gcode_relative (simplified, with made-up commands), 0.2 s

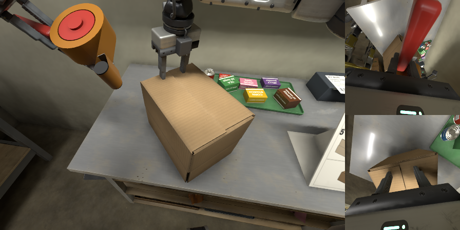R 504 -53 1028, 7 7 -100, 40 -91 -3, 58. L 483 208 1143, 7 -51 -85, 75 -54 39, 22. Base. Head -6 50. Camera 116 -8 1293, 64 -7 -77, -11 -99 0

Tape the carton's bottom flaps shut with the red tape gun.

T1 G91 G1 X0.0 Y0.0 Z0.0 A0.0 B0.0 C0.0 S58.1
T2 G91 G1 X-30.9 Y-13.5 Z14.4 A0.8 B-2.1 C-14.0 S0.0
